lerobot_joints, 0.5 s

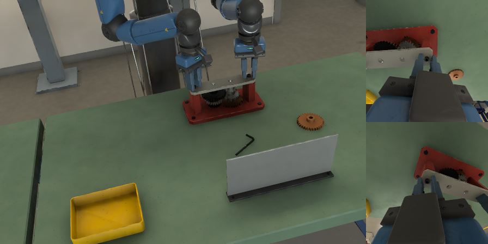R joints -26 -8 118 0 -110 -168, 350 -86 116, 0 0 -100, -24 97 0, 22. L joints -20 0 110 0 -110 168, 407 98 117, 0 0 -100, 53 85 0, 21. Torso joints 845. Base. Camera 1275 -585 807, -70 34 -63, 50 86 -10
{"right_j1.pos": -25.8, "right_j2.pos": -7.6, "right_j3.pos": 117.9, "right_j4.pos": -0.1, "right_j5.pos": -110.2, "right_j6.pos": -168.1, "right_grip.pos": 23, "left_j1.pos": -19.9, "left_j2.pos": -0.1, "left_j3.pos": 110.1, "left_j4.pos": 0.0, "left_j5.pos": -110.1, "left_j6.pos": 167.7, "left_grip.pos": 22, "t1.pos": 845.0, "forward.pos": 0.0, "left.pos": 0.0, "turn_left.pos": 0.0}

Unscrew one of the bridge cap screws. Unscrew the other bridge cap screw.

{"right_j1.pos": -25.8, "right_j2.pos": -7.6, "right_j3.pos": 117.9, "right_j4.pos": -0.1, "right_j5.pos": -110.4, "right_j6.pos": -143.2, "right_grip.pos": 23, "left_j1.pos": -19.9, "left_j2.pos": -0.2, "left_j3.pos": 110.1, "left_j4.pos": -0.1, "left_j5.pos": -110.0, "left_j6.pos": 142.8, "left_grip.pos": 22, "t1.pos": 845.0, "forward.pos": 0.0, "left.pos": -0.1, "turn_left.pos": 0.0}
